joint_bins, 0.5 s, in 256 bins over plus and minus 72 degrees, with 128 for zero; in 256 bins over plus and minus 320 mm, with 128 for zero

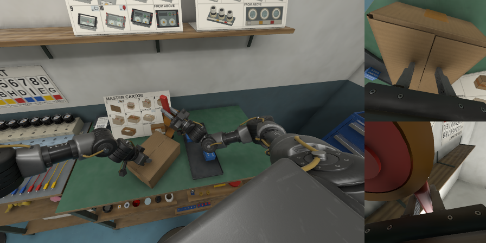R joints 46 45 -93 95 58 3 48, 626 -221 313, 81 46 36, -44 89 -12, 22. L joints 80 7 -110 88 -44 -15 102, 528 -46 119, 19 -38 -91, 90 44 0, 46. Torso joints 857. Base. Head -29 45. Camera 120 -40 755, 61 -34 -71, -49 -87 0

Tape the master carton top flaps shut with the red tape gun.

131 126 122 136 128 124 110 1 128 128 128 127 128 129 128 92 128 128 128 128 128 128
